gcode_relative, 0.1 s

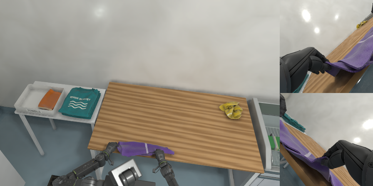R 526 -146 72, 60 27 -75, 70 27 66, 0, tips 12 30 105, 18 43 106, 3 40 106, -11 38 102, -23 40 92. L 534 154 72, 59 -25 -77, -73 26 -64, 0, tips 13 -35 106, 18 -46 107, 4 -45 107, -10 -38 102, -23 -40 92. Base. Camera -382 -96 1651, 69 7 -72, 13 -99 3

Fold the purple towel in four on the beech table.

T1 G91 G1 X2.3 Y-1.6 Z9.0 A0.3 B1.4 C0.4 S0.0
T2 G91 G1 X1.6 Y1.3 Z9.3 A-0.5 B1.4 C-0.4 S0.0
